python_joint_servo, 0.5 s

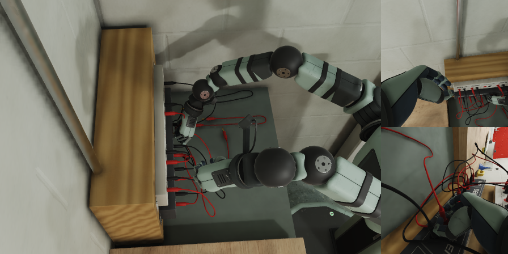R joints 117 21 -6 67 -35 -25 -105, 652 -298 144, 56 -19 -81, 1 98 -22, 11, tips 14 23 91, 15 56 91, 5 36 62, -8 34 55. L joints 154 -1 34 49 31 -62 29, 585 26 587, 4 -61 -79, -92 -33 20, 9, tips 13 -29 105, 18 -50 105, 3 -50 105, -10 -51 102. Torso joints 752. Base. Camera 639 380 1363, -2 -50 -87, -100 6 -1
right.servo_j([2.035, 0.368, -0.109, 1.168, -0.618, -0.437, -1.829])
right.gripper.move(0.011)
right.move_thumb(0.014, 0.023, 0.091)
right.move_index(0.015, 0.056, 0.091)
right.move_middle(0.005, 0.036, 0.062)
right.move_ring(-0.008, 0.034, 0.055)
left.servo_j([2.682, -0.016, 0.588, 0.857, 0.536, -1.089, 0.499])
left.gripper.move(0.009)
left.move_thumb(0.013, -0.029, 0.105)
left.move_index(0.018, -0.050, 0.105)
left.move_middle(0.003, -0.050, 0.105)
left.move_ring(-0.010, -0.051, 0.102)
torso.move(0.752)
base.move(0.000, 0.000, 0.000)

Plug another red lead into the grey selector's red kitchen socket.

right.servo_j([2.101, 0.362, -0.159, 1.301, -0.628, -0.378, -1.868])
right.gripper.move(0.008)
right.move_thumb(0.014, 0.025, 0.090)
right.move_index(0.015, 0.054, 0.091)
right.move_middle(0.005, 0.037, 0.062)
right.move_ring(-0.008, 0.033, 0.055)
left.servo_j([2.681, -0.017, 0.588, 0.855, 0.535, -1.089, 0.499])
left.move_thumb(0.013, -0.028, 0.105)
left.move_index(0.018, -0.051, 0.106)
left.move_middle(0.004, -0.050, 0.105)
